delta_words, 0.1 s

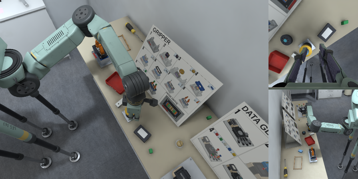R 2 673 262, -1 100 0, -12 0 -99, 38. Base. Camera 784, 0 87 49, 100 0 0

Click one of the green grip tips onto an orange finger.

R right 28 down 16 near 56 ccw 7 tipright 1 B500500500
